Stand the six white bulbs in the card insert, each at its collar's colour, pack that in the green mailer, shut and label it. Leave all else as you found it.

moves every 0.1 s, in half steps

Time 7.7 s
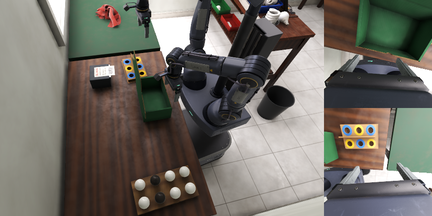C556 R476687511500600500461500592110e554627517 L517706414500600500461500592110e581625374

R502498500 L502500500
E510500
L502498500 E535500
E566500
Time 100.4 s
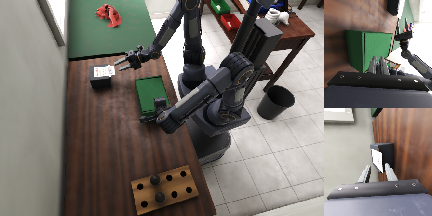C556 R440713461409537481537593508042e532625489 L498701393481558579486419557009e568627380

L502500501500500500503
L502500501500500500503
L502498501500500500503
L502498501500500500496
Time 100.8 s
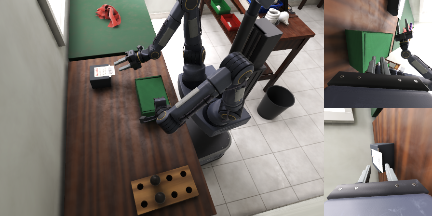C556 R440713461409537481537593508042e532625489 L498701393481558579486419556012e568627380

hold
hold
hold
R486504496500500500496
R471512492500500500488
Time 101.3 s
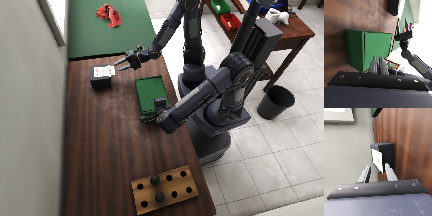C556 R439713461409537481537593508042e531625487 L498701393481558579486419556007e568627380

R467516491
R473512493
R484506498
hold
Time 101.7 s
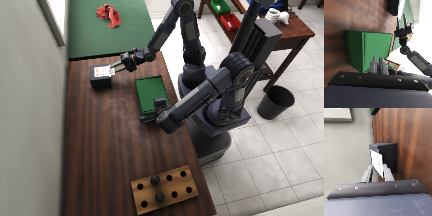C556 R433716460409538481537593508030e525627482 L498701393481558579486419556007e568627380

hold
R503496499499500502470
hold
hold
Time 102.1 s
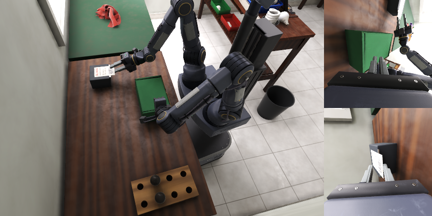C556 R433716459409537481536593508030e525627482 L498701393481558579486419556007e568627380

hold
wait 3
R502500501
hold
hold
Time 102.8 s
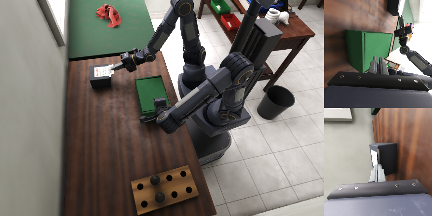C556 R433716459409537481536593508000e525627482 L498701393481558579486419556007e568627380

R500482500
R497462501
R497446501
R500438500e549486533
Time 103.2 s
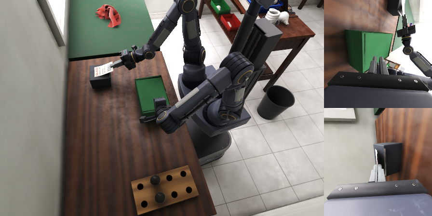C556 R432710459409537481536593508000e530625487 L498701393481558579486419556007e568627380

R503420499e560486542
R508408497500498500500e565490562
R519434491501488498500
R527462481503480499500
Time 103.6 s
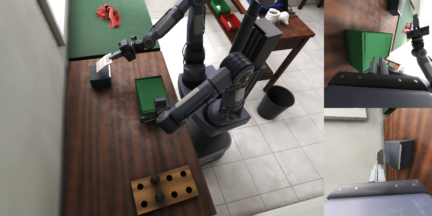C556 R434694458410538478537593509000e542623499 L498701393481558579486419556007e568627380

R529474477503478499500e510518586
R529478477503476497500e496530604
R534482475503472497500e490538608
R540488471505468498500e498532577
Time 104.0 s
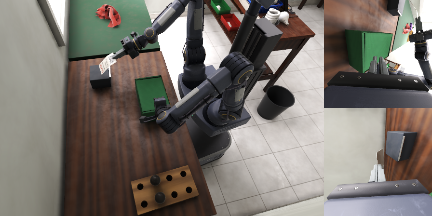C556 R440690453416540463536592517000e542629519 L498701393481558579486419556007e568627380

R544492466507466499500
R543492468505466498500
R534492475503474499500e528492490
R524494484502482501500e523488477
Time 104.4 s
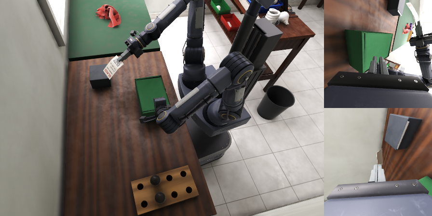C556 R448688447427542447532590528000e546631524 L498701393481558579486419556007e568627380

R517498485502486501500e517488475
R515498489503488499500e511490483
R517498490503488499500e509494489
R517498490501486498500
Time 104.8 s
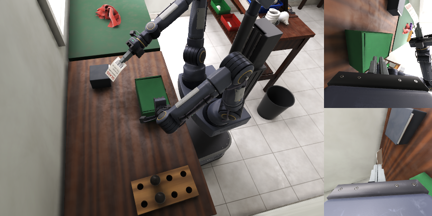C556 R452688445432544441530590533000e549628520 L498701393481558579486419556007e568627380

R517498490501488498500
R517496490503488499500
R517496490502488501500
R518498488500486500500
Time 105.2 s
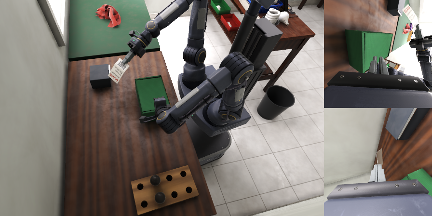C556 R455688442438545435527589536000e550628520 L498701393481558579486419556007e568627380

R534496475503474497500
R561494458506454496500
R577494450509442495500
R582492448509438495500
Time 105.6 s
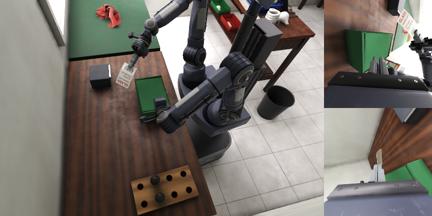C556 R466687435461549422517587546000e550628519 L498701393481558579486419556007e568627380

R583492450509438495500
R585492451509436495500
R579492455507440494500
R574492457506444496500
